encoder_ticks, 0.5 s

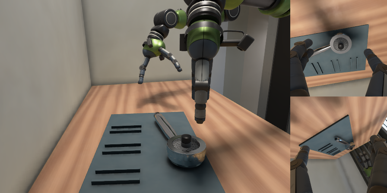R joints -19 -3 93 4 -52 -118, 484 14 133, 2 67 -74, -85 41 34, 126, tips 0 -75 145, 12 74 147, -12 74 147. L joints 12 1 94 -32 -70 -124, 492 368 136, 1 0 -100, 44 90 1, 113, tips 0 66 146, 12 -63 147, -12 -63 147. Torso joints 780. Camera 671 728 268, -18 -94 -29, -98 19 -4
1835,2010,3103,2096,1458,710,126,0,-75,145,12,74,147,-12,74,147,2188,2057,3119,1679,1249,640,113,0,66,146,12,-63,147,-12,-63,147,780

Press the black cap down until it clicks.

1835,2011,3101,2097,1458,710,126,0,-74,146,12,74,147,-12,74,146,2271,2022,3186,1720,1262,546,126,0,74,146,12,-74,147,-12,-73,147,780
